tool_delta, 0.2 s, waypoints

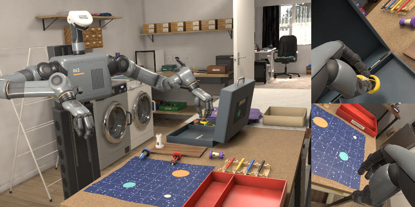R -295 361 1302, 0 100 -1, 75 -1 -67, 34, tips 17 21 124, 26 72 125, 6 72 125, -13 40 67. L 219 411 1710, 1 100 0, -80 1 60, 7, tips 17 -34 124, 24 -56 124, 6 -58 124, -14 -42 57. Base. Camera 546, -1 19 98, 100 5 0

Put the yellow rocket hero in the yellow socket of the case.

R500500500500500500499t500500500i500500500m500500500r500500500 L452521500499499495493t501489497i500505498m500506497r500501500 B500500500
